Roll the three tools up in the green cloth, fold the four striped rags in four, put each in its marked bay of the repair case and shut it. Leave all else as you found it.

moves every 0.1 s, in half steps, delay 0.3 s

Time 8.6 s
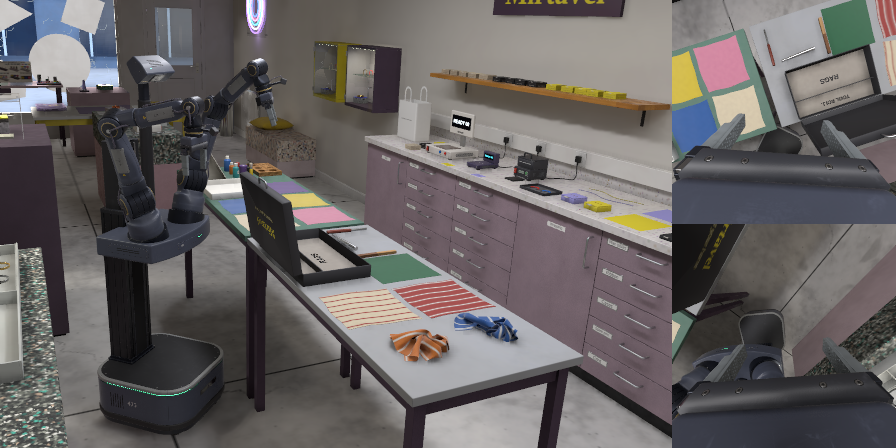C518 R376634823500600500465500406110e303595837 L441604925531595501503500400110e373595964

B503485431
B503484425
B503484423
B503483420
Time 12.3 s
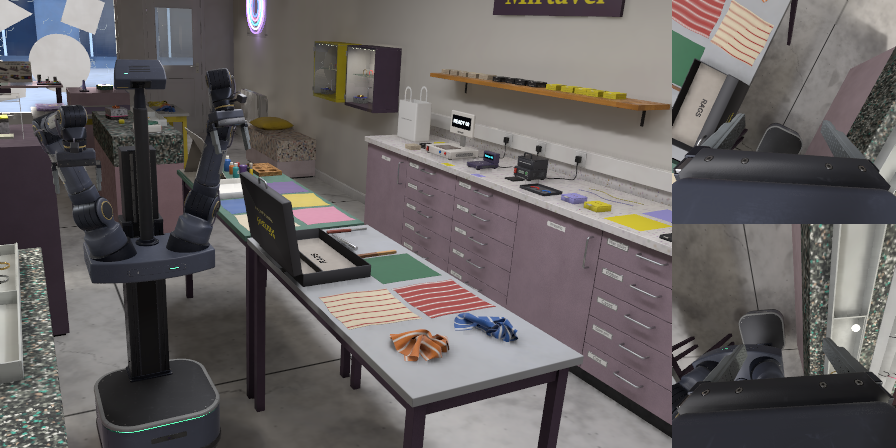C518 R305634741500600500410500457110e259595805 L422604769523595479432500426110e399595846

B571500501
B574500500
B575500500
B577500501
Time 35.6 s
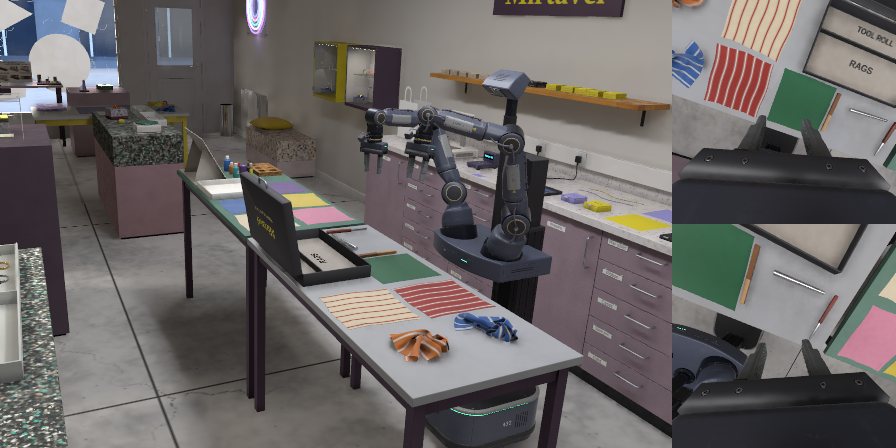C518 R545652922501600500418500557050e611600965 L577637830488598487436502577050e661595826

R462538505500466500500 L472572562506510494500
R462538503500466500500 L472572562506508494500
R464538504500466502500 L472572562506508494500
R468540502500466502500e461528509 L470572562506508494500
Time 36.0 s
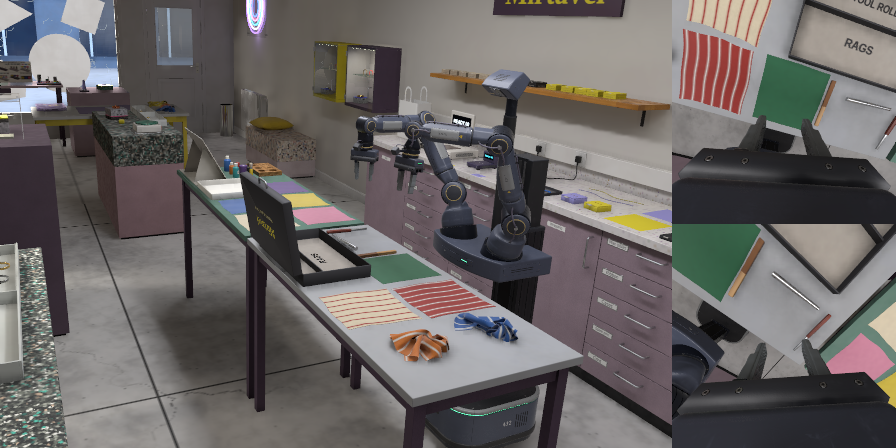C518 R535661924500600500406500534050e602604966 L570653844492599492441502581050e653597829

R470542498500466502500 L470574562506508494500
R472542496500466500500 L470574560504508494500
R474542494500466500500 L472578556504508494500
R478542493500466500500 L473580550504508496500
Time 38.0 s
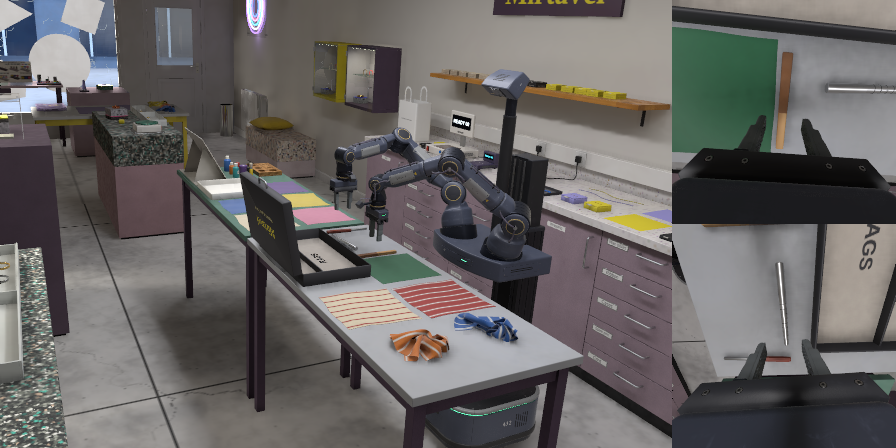C518 R515692921500600500412500453050e578623967 L549711880500600500458500591050e615622849

hold
hold
L502500498
hold
L502506498500500500482
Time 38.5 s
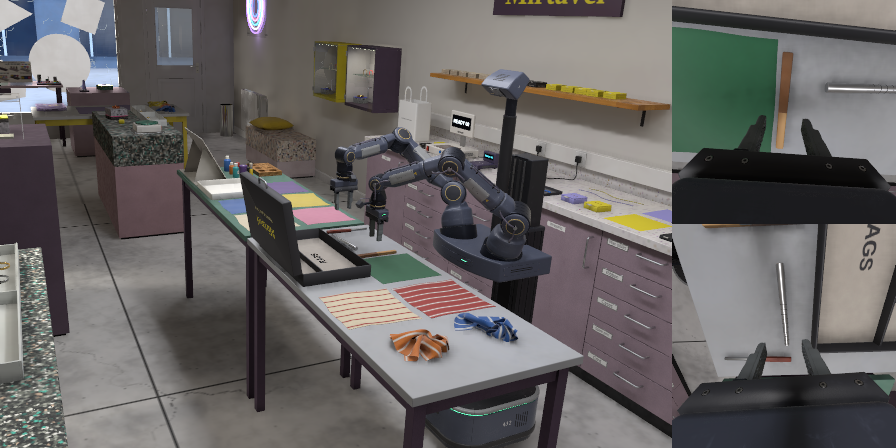C518 R516692921500600500412500453050e578623967 L549711880500600500458500591050e615622848

L504518498
L504534498
L504544498
L502552498
L502552498
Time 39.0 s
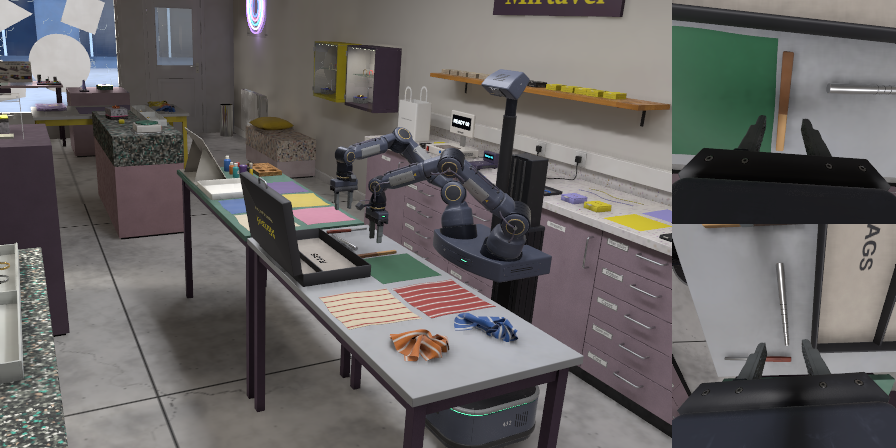C518 R516692921500600500412500453050e578623967 L549714880500600500458500591050e615622849

L504546498
L504534500
L502520500
L502508500
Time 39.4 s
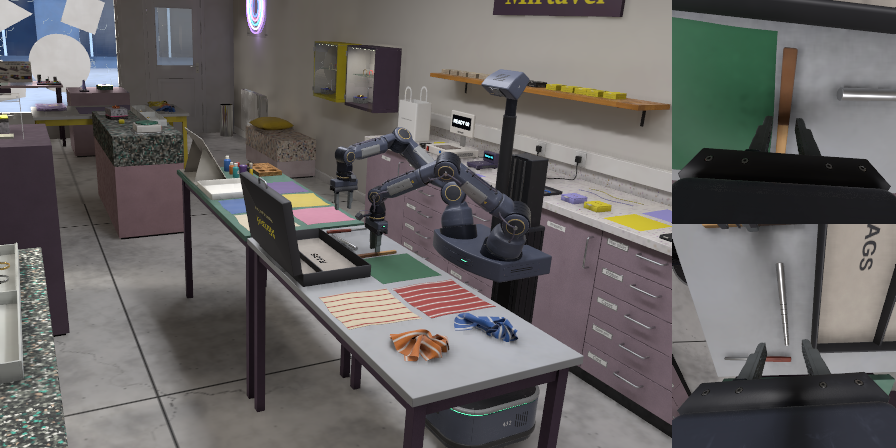C518 R516692921500600500412500453050e578623967 L549724879500600500457500591032e612626849

hold
hold
L502498500500500500494
hold
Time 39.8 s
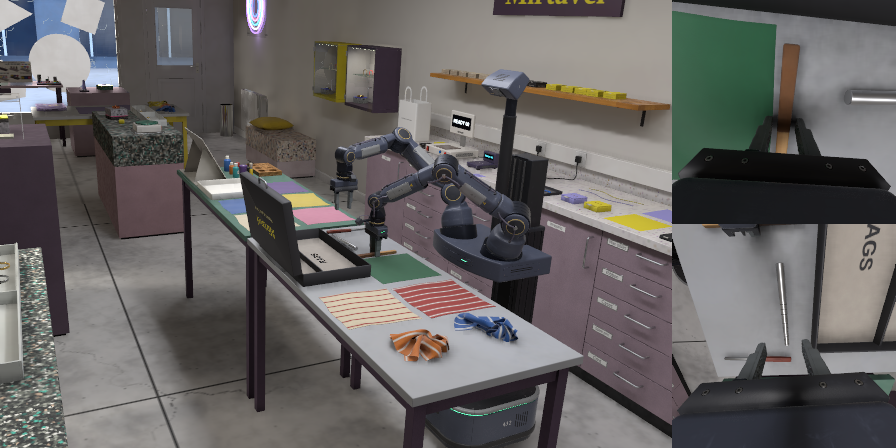C518 R516692921500600500412500453050e578623967 L550728879500600500458500591032e610629850

hold
L504498498
hold
L502498498500500500494
hold
L502498500500500500494
hold
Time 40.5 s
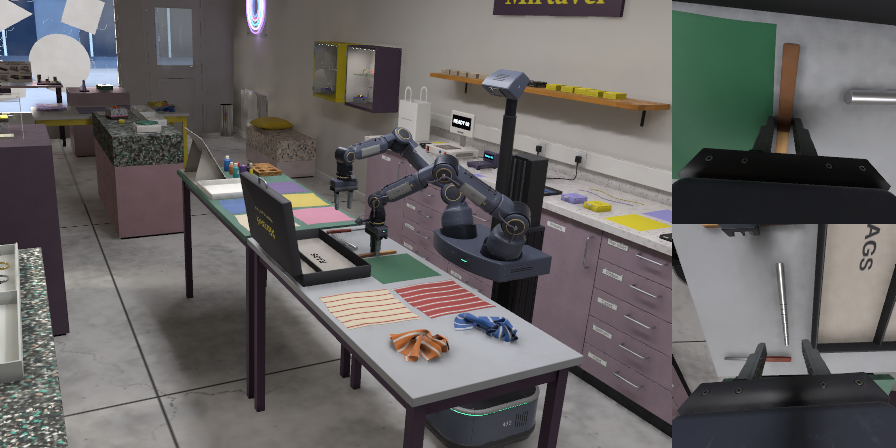C518 R516692921500600500412500453050e578623967 L550729879500600500458500591026e610629850

L504498500500500502494
hold
hold
hold
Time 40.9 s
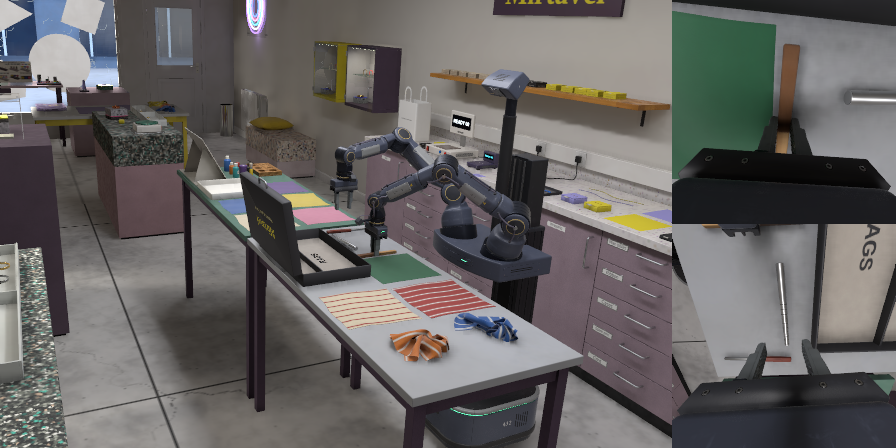C518 R516692921500600500412500453050e578623967 L550728880500600500458500591017e610629850

hold
R502498498500500500490 L504480496500502500500
L509460491500508500500
L515452485500518500500
L520456477500528500500
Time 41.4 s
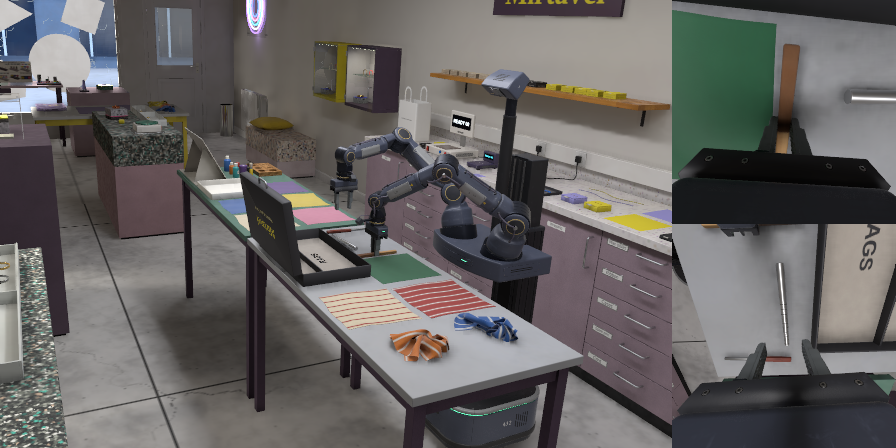C518 R516692921500600500412500453050e578623967 L550728880500600500458500591017e610629850

L520470475500534500500
L520486473500536500500e510490465
L520494473500536500500
L520496473500536500500
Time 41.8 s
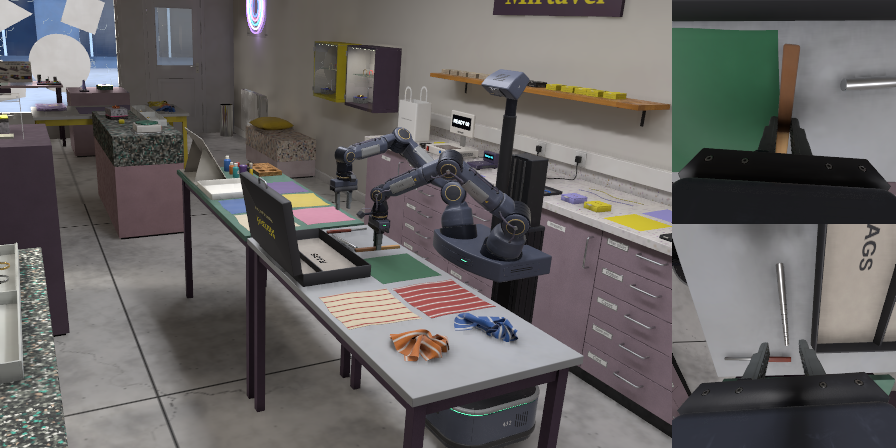C518 R516692921500600500412500453040e578623967 L552720877500600500469500595017e614623846

R506506496 L520498475500536500500
R509516493 L520500475500534500500
R509528487 L520500475500536500500
R509532483 L520498473500536500500
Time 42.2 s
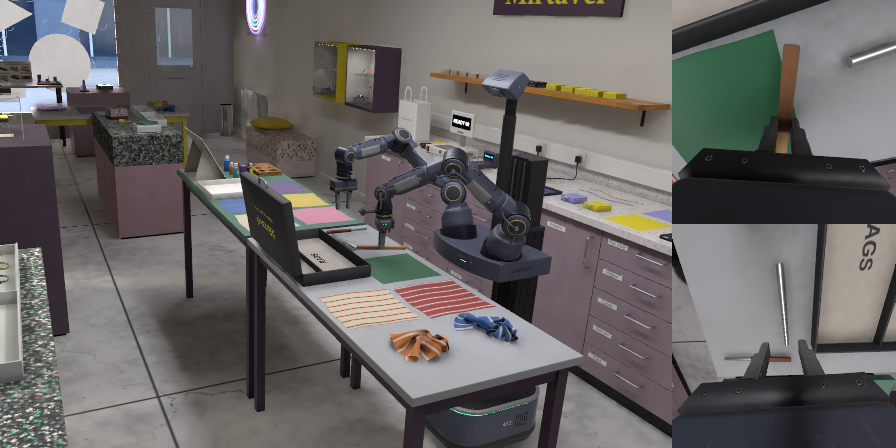C518 R516692920500600500412500453040e578624967 L555718872500600500492500600017e616621839

R511536483e488516501 L520498473500536500500
R513536483e486518501 L520498473500536500500
R513536483 L520498475500536500500
R511536483 L520498475500536500500
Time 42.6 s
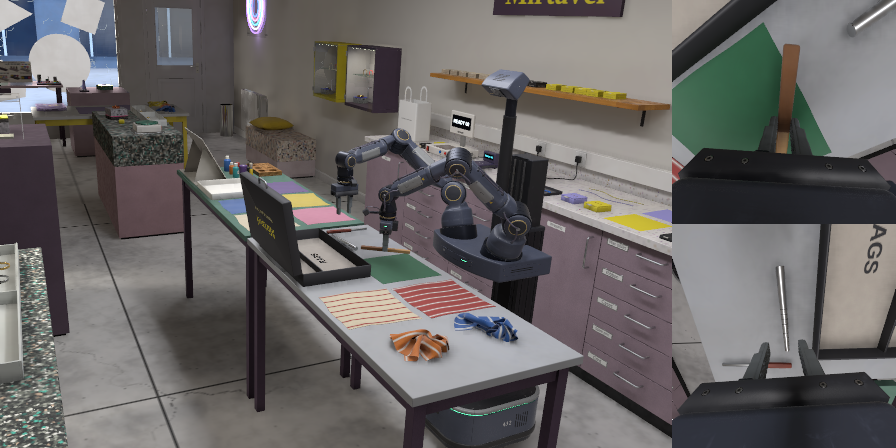C518 R517698918500600500412500453040e577625967 L559718866500600500521500598017e619619833

R511536485 L520498473500536500500
R511536483 L520498475500536500500
R511536485 L520500473498536500500
R509536489 L520498475498536500500
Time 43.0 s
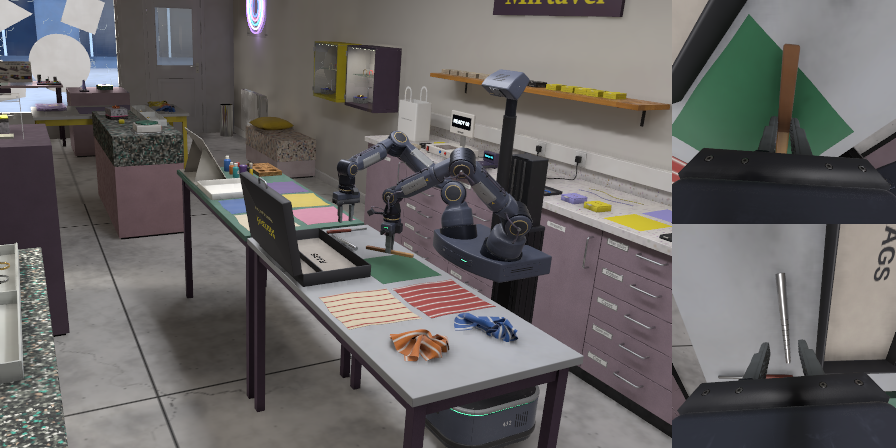C518 R519706915500600500412500453040e574628967 L563718861500600500546500589017e621618828

R507538492 L520498475500536500500
R507538492 L520500475500534500500
R504540494 L518504475500536500500
R504540498 L518510475500534500500
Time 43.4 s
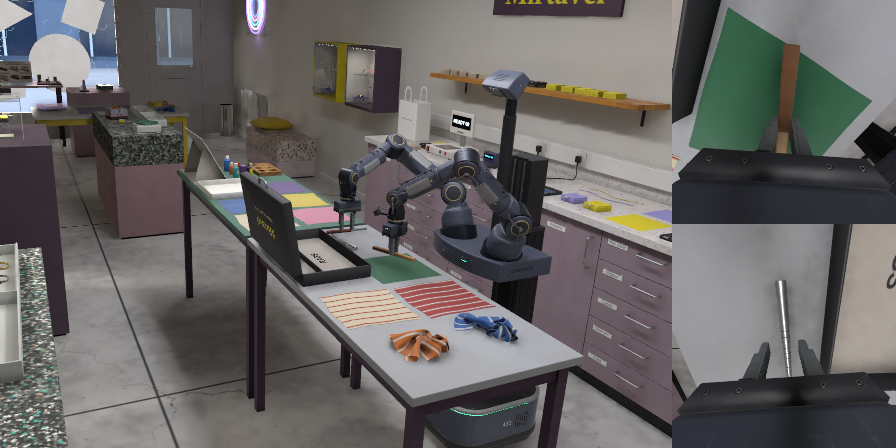C518 R520713912500600500412500453040e572630966 L566718856500600500566500575017e624617822

R502536500 L515524479500530500500
R502528500 L511532487500522500500
R502524500e490520501 L508538495500514500500
R502516500 L504534498500506500500
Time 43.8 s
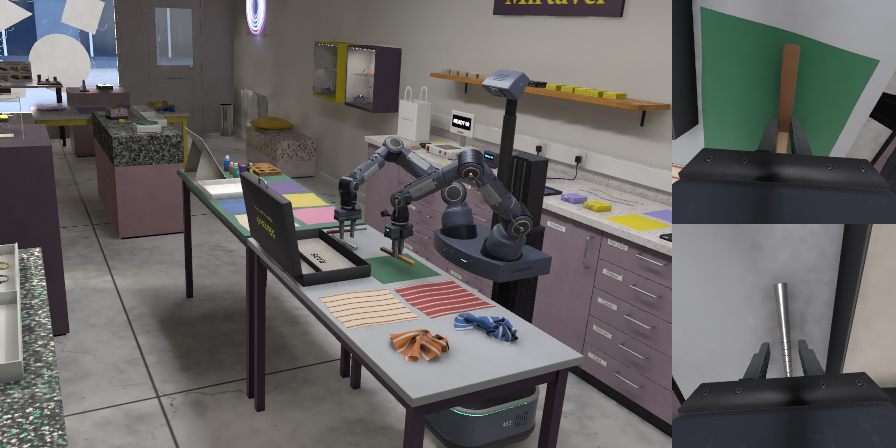C518 R521723911500600500412500453040e569634965 L570720850500600500585500553017e626617817

R502510500 L502520500
hold
R502498498 L502498498
hold
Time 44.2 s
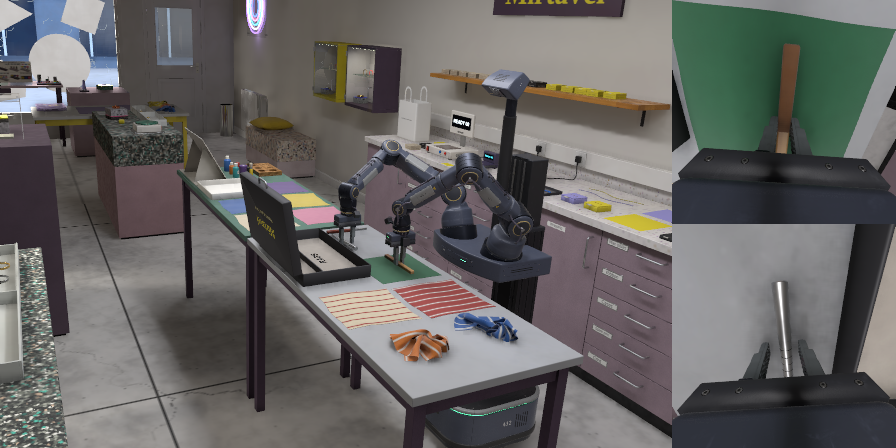C518 R521728911500600500412500453040e568637965 L571727849500600500590500543017e624621815

hold
hold
R502498500500498500492 L502498500500500500518
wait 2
R504498500500500502492
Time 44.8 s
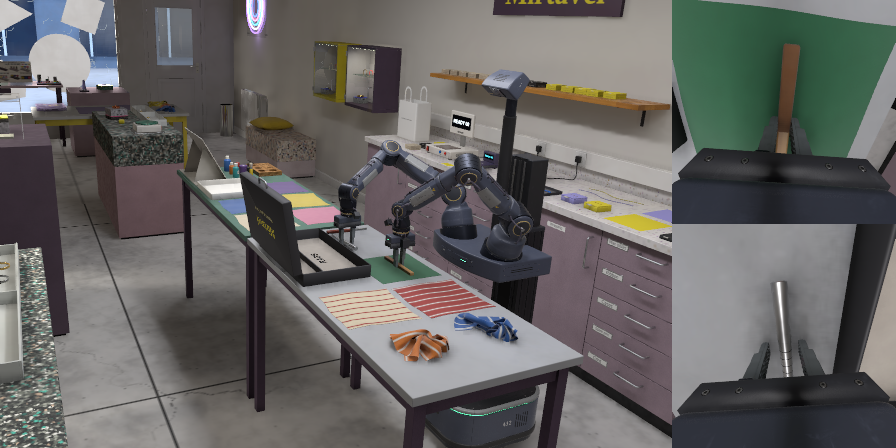C518 R521729911500600500412500453040e567638965 L571728849500600500590500543017e623621815

hold
R502496500500502500492
hold
R502498498500500500492
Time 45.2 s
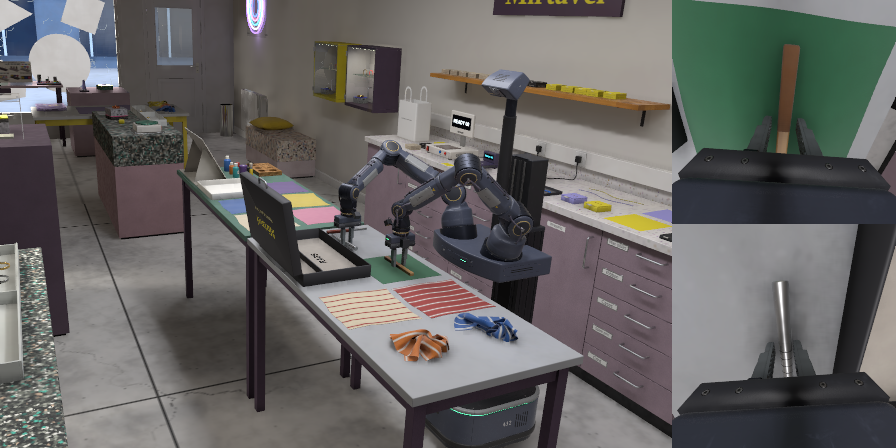C518 R521729911500600500412500452025e568637965 L571728849500600500590500543035e623621815

hold
hold
hold
hold
